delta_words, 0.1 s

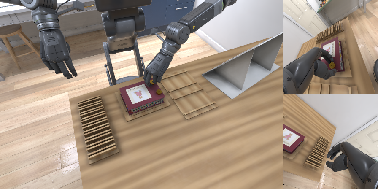R -245 358 384, 0 100 0, 32 0 -95, 10, tips 15 34 124, 24 59 125, 7 59 125, -10 40 66, -22 39 60. L 49 496 470, -1 100 -1, 70 1 71, 27, tips 15 -26 125, 23 -68 125, 7 -68 125, -10 -40 64, -22 -40 58. Base. Camera 556, 0 79 62, 100 0 0

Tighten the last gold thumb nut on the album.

R right 0 tipaway 0 close 1t501500500m500501500r500500500l500499499 L left 1 up 1 ccw 19 open 1t499501500i500500500m500500500r500500502l500500501 B500500500
